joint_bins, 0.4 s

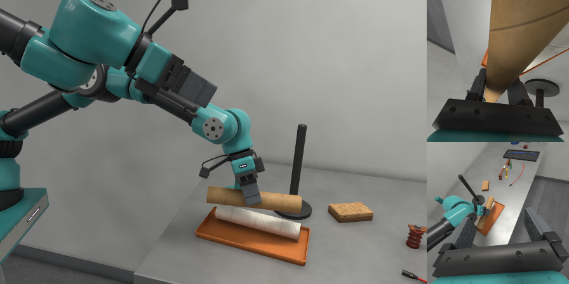R joints -4 9 113 -93 5 -107, 662 -265 1259, 85 16 -50, 18 -98 0, 94. L joints -27 65 53 -9 47 21, 812 -121 970, 28 -34 -90, 19 94 -30, 41. Camera 640 -771 1334, 10 94 -32, 100 -9 3

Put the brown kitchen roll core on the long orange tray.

128 128 128 128 128 128 255 127 134 132 114 122 104 98
